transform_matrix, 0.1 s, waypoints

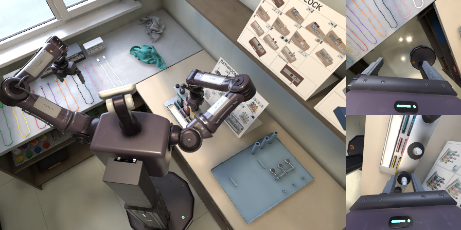R 444 -219 939, 0 0 -100, 90 -44 0, 42. L 399 443 1179, 0 0 -100, 0 -100 0, 110. Base. Camera -359 -270 2190, 50 12 -86, 13 -99 -6
right matrix: 0.436 0.900 0.003 0.444 0.900 -0.436 -0.003 -0.219 -0.002 0.004 -1.000 0.939; gripper: 0.042
left matrix: 1.000 0.001 -0.002 0.399 0.001 -1.000 -0.002 0.443 -0.002 0.002 -1.000 1.179; gripper: 0.110
base: 0.000 0.000 0.000

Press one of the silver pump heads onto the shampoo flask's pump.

right matrix: 0.429 0.903 0.001 0.445 0.903 -0.429 -0.004 -0.218 -0.003 0.002 -1.000 0.939
left matrix: 1.000 0.001 -0.001 0.398 0.001 -1.000 -0.001 0.443 -0.001 0.001 -1.000 1.179
